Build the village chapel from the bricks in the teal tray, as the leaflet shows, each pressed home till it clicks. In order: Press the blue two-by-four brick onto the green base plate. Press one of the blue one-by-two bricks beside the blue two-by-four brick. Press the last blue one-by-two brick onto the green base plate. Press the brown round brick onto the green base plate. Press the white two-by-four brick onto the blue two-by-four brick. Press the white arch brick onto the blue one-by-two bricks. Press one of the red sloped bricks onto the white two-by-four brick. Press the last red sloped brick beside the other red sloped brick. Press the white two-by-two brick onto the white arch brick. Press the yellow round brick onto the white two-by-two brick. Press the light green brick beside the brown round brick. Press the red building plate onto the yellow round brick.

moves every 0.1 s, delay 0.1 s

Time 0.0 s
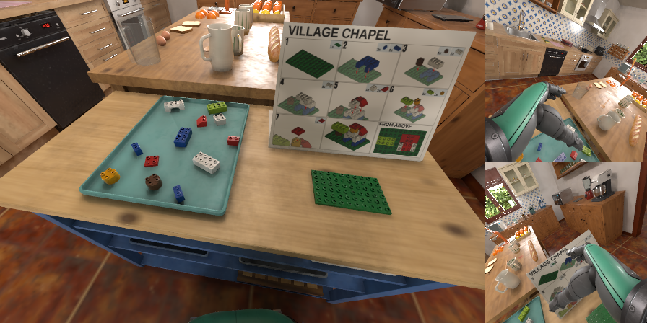C548 R555494315452553570583501556096t515488623i521606624m504606625r487607622l472604602e624506230 L437484323538550578589502455096t515512623i521394624m504394625r487393622l472396602e381512243 E496532

hold
R502498500
R505494500
R512488500
R519482501
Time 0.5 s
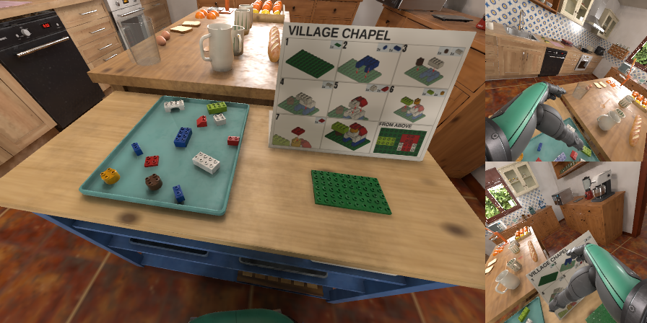C548 R557492315452553570583501556096t515488623i521606624m504606625r487607622l472604602e624507230 L437484323538550578589501455096t515512623i521394624m504394625r487393622l472396602e381512243 E496532

R524476501
R527473501
R525475501
R521479501500500500500
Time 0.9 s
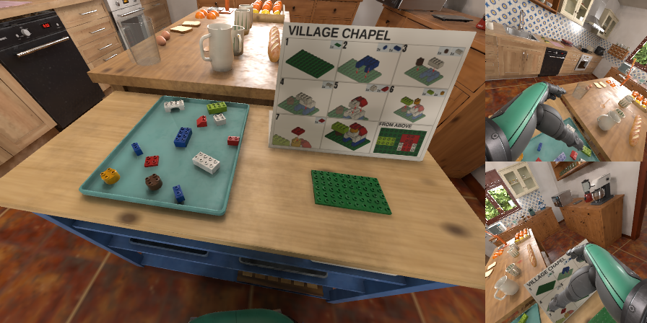C548 R567482316452553570583501556096t515488623i521606624m504606625r487607622l472604602e625508229 L437484323538550578589501455096t515512623i521394624m504394625r487393622l472396602e381512243 E496532

R514486501
R507493501
R503497500
hold
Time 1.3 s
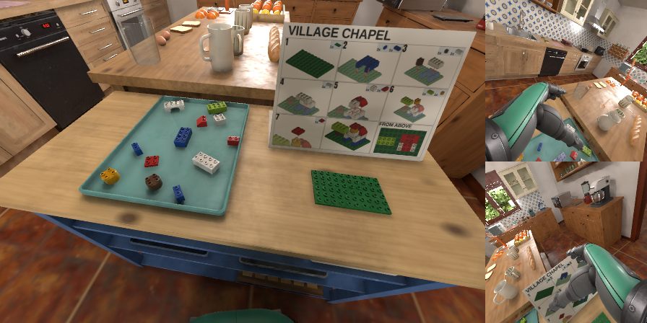C548 R573477316452553570583501556096t515488623i521606624m504606625r487607622l472604602e625508228 L437484323538550578589501455096t515512623i521394624m504394625r487393622l472396602e381512243 E496532

R500499500
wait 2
L500499500
L500497501501501502500
L500494504503502504500
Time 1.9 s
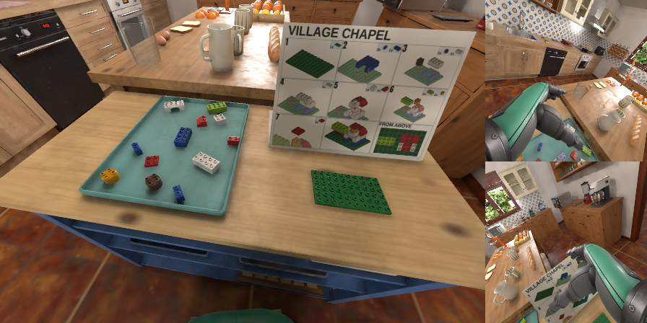C548 R573476316452553570583501556096t515488623i521606624m504606625r487607622l472604602e625508228 L437484323538550578589502455096t515512623i521394624m504394625r487393622l472396602e381512243 E496532

L500491508506502506500
L499489511508503509500
L499485513510504512500
L499481514512504516500
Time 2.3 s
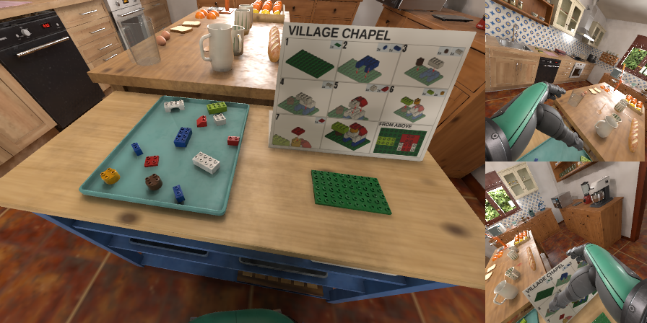C548 R573476316452553570583501556096t515488623i521606624m504606625r487607622l472604602e625508228 L436479327536547581586516452096t515512623i521394624m504394625r487393622l472396602e381512243 E496532

L500478515514504520500
L501476515515504524500
L501474515517503528500
L503473514518502533500
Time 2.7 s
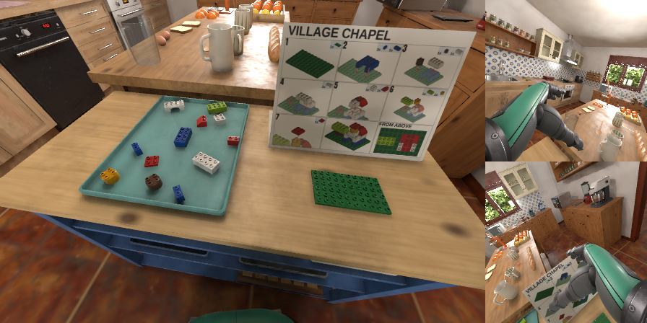C548 R573476316452553570583501556096t515488623i521606624m504606625r487607622l472604602e625508228 L436469334527540588572552454096t515512623i521394624m504394625r487393622l472396602e381513244 E496532

L505473512519501537500
L508474509520499542500
L512477507521497547500
L516481505521495551500e499501498
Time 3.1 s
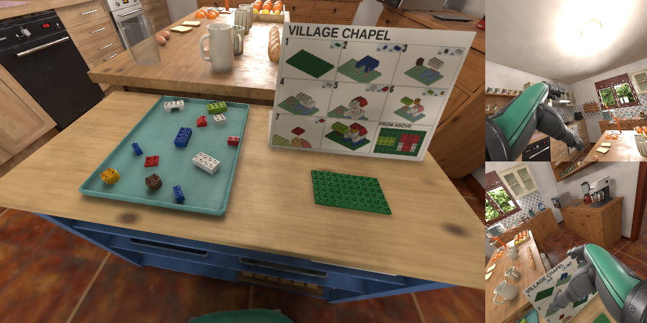C548 R573476316452553570583501556096t515488623i521606624m504606625r487607622l472604602e625508228 L438457339507524597528593475096t515512623i521394624m504394625r487393622l472396602e381514245 E496532

L520487504522492554500
L524495503523490557500
L528505503523488560500
L530515504523487563500
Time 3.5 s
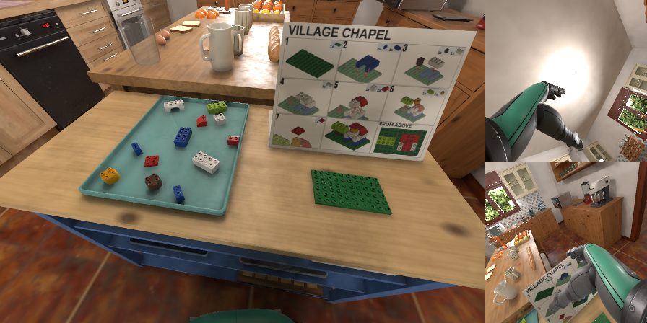C548 R573476316452553570583501556096t515488623i521606624m504606625r487607622l472604602e625508228 L447452341488488599449586504096t515512623i521394624m504394625r487393622l472396602e381515245 E496532

L530525506523486564500
L528536509524486566500
L526547511524487567500
L519558514522488567500
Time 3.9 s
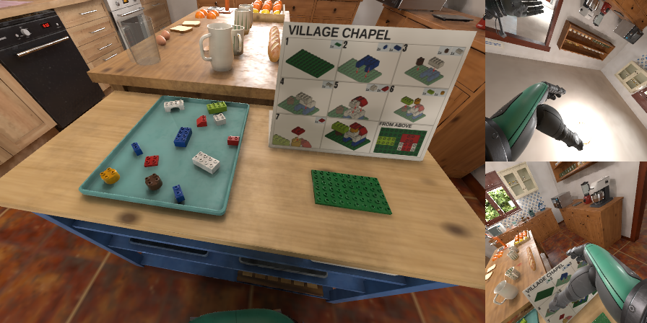C548 R573476316452553570583501556096t515488623i521606624m504606625r487607622l472604602e625508228 L460463343501446584400504503096t515512623i521394624m504394625r487393622l472396602e381516245 E496532

L512566516521489567500
L502571517519492567500
L492574519516494566500
Re500500501 L481574519513496565500e500505502
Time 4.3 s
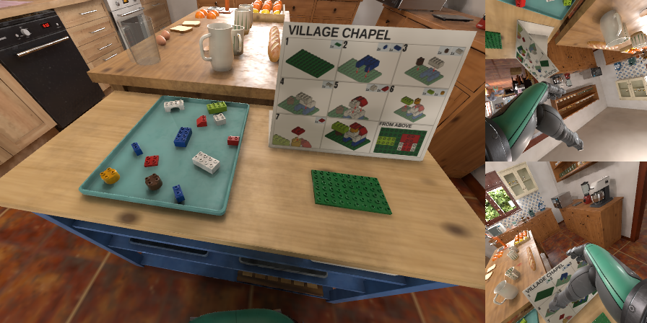C548 R573476316452553570583501556096t515488623i521606624m504606625r487607622l472604602e625508228 L465492350548446569444421477096t515512623i521394624m504394625r487393622l472396602e380518245 E496532

L472572517510497563500
L463568515507498560500
L456561512504499557500
L451553509501499553500
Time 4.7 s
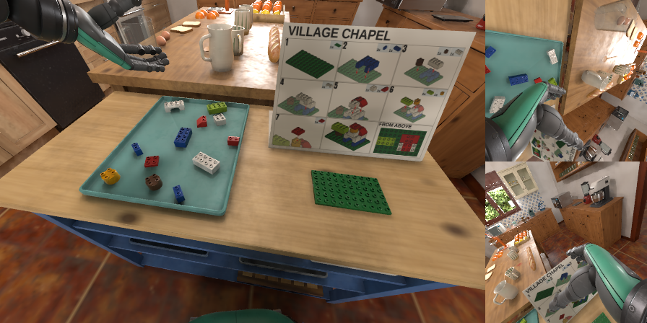C548 R573477316453553570583501556096t515488623i521606624m504606625r487607622l472604602e625508229 L453525357575497566529412463096t515512623i521394624m504394625r487393622l472396602e380519246 E496532

L449545506498499549500e500504501
L449537503496499545500e500506502
L451529500495498540500
L454521498494498535500
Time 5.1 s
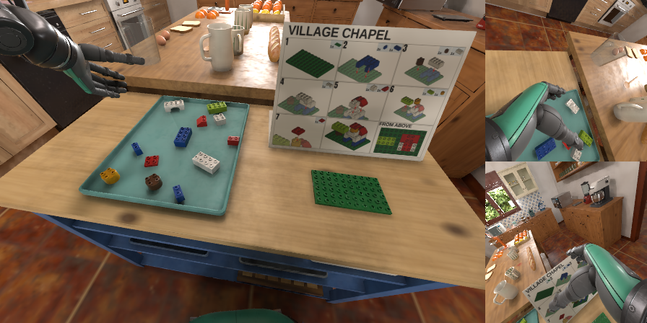C548 R573476316452553570583501556096t515488623i521606624m504606625r487607622l472604602e625508229 L430546359558548566580452465096t515512623i521394624m504394625r487393622l472396602e380521246 E496532

L460515497494498530500
L466511496494498525500
L472507496495498521500
L479504497496498516500
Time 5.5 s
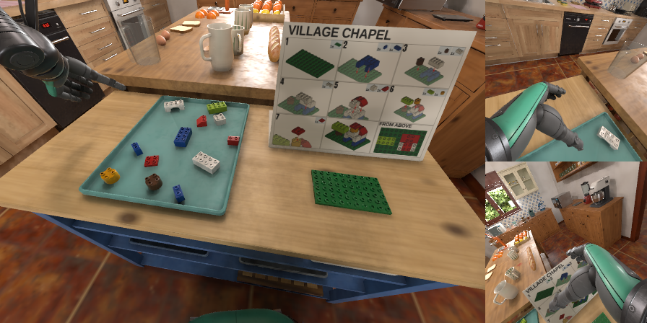C548 R573476316452553570583501556096t515488623i521606624m504606625r487607622l472604602e625508229 L411553357529573561594488470096t515512623i521394624m504394625r487393622l472396602e380521246 E496532

L486502497497498510500
L492500498499499505500
L497500499500499502500
hold
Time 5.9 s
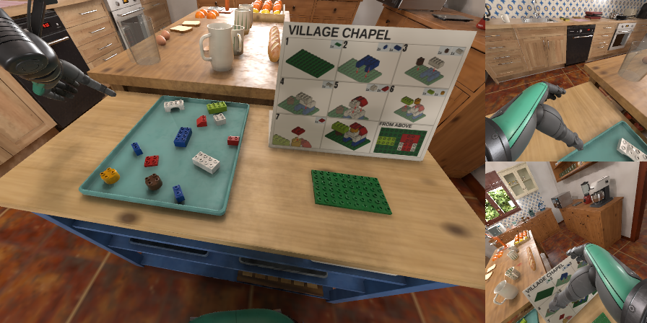C548 R573476316452553570583501556096t515488623i521606624m504606625r487607622l472604602e625508229 L405554356518579559596500472096t515512623i521394624m504394625r487393622l472396602e380521246 E496532

L501500500500500500500
hold
hold
B498496499
B494488498
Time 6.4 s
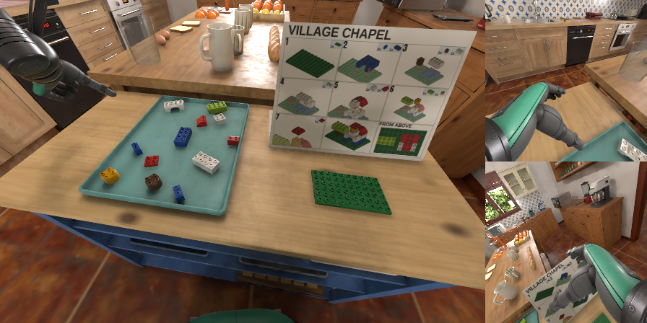C548 R573476316453553570583501556096t515488623i521606624m504606625r487607622l472604602e625508229 L405555356517579559596500472096t515512623i521394624m504394625r487393622l472396602e380521246 E496532

B489480497
B485473496
B481467495
B479462494
